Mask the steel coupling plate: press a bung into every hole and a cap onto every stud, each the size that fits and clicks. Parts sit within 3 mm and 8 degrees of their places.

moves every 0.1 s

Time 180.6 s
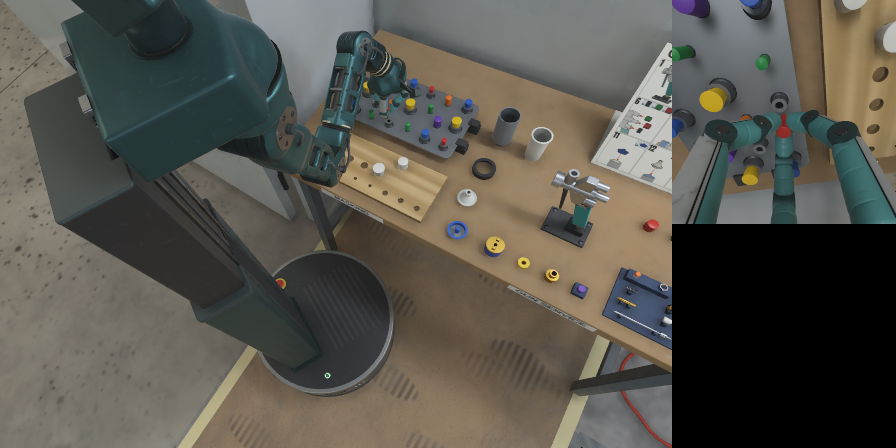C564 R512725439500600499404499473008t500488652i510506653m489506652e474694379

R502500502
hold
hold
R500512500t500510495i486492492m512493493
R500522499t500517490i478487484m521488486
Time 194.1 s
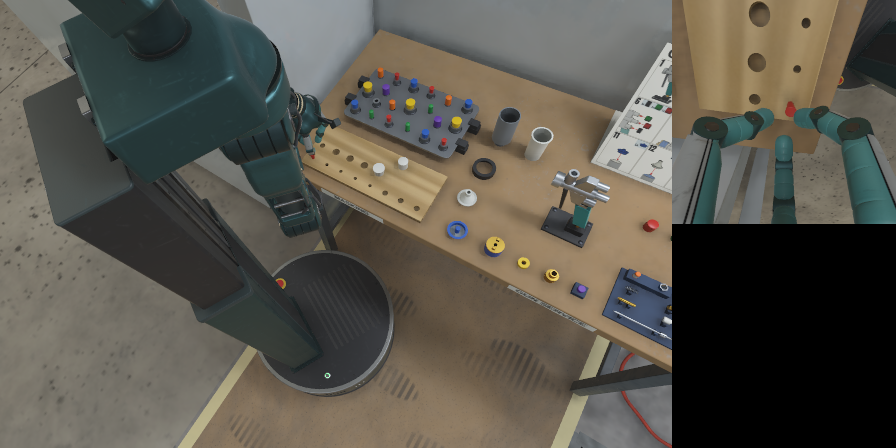C564 R459731420500600501418501442023t500480653i517510653m483510652e459702353

R494506494
hold
hold
R500500500
R500502500
R500510500
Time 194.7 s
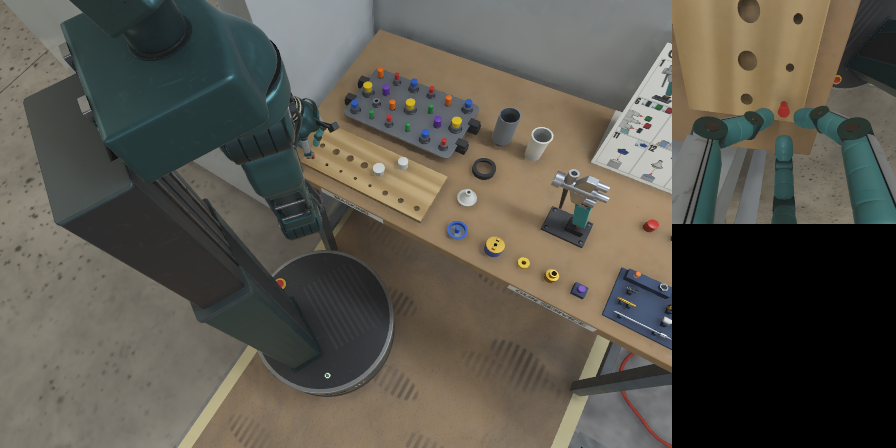C564 R458733419500600500418500442023t500480653i517510653m483510652e460702351

R500518500
R500520500
R500516500
R500509500
hold
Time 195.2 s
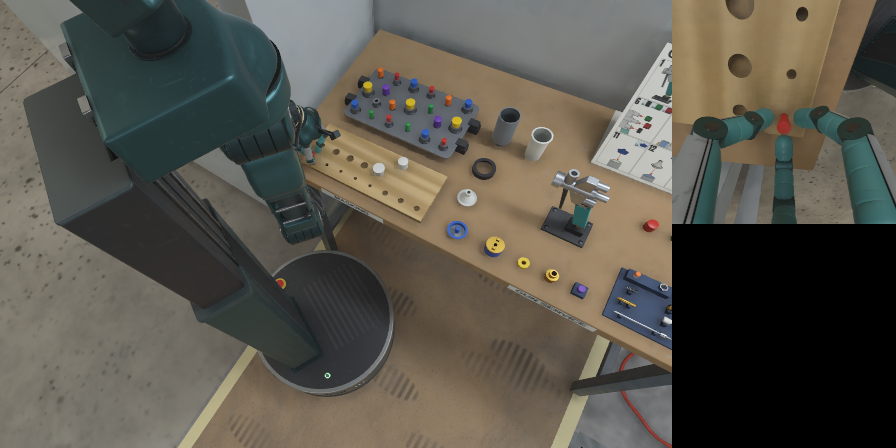C564 R458741419500600500418500442023t500480653i517510653m483510652e460702348

hold
hold
R500501500t500506500i495497500m504498500
hold
R500501500t500506500i495497500m504497500
Rt500506500i495497500m505497500
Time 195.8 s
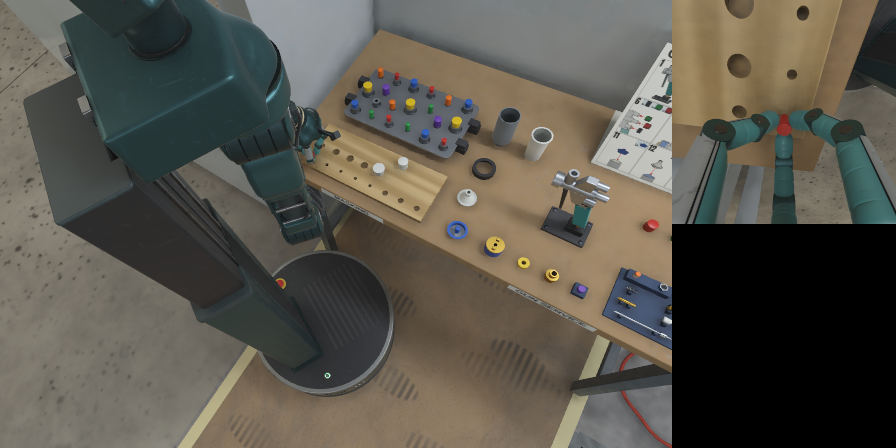C564 R458741419500600500418500442012t500486653i513507653m487507653e460702348

Rt500506500i495497500
R501499500t500500499i499500499m505497500
R500492500t500504498i495497497m504498498
R501484501t500508496i491495494m507496495
R504473504500501500500t500510496i488493494m509495494
